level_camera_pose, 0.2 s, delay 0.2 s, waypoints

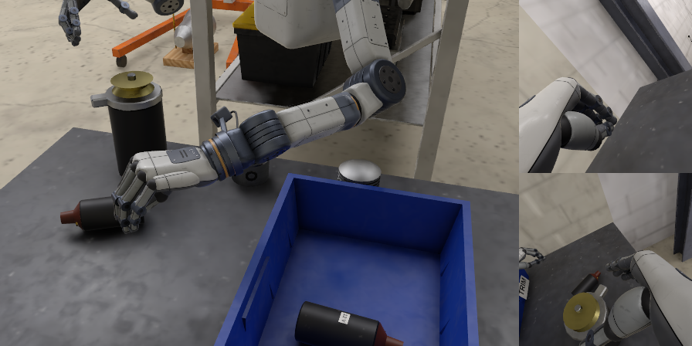R -294 342 1034, 56 59 -58, -77 10 -63, 96, tips 15 -12 123, 21 106 124, 4 106 125, -13 107 122, -28 104 102. L -182 478 612, -55 80 -24, 75 60 29, 0, tips 14 -48 122, 22 -54 126, 3 -49 125, -12 -51 122, -28 -53 109. Camera 627, 0 55 83, 100 0 0
R427586508556559442423510437096t500500500i500500500m500500500r500500500l500500500 L455619403445580476575560529000t500500500i500500500m500500500r500500500l500500500

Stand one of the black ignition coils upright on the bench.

L453620406445580477575560529020t499523503i501484502m499480503r499484501l497485502
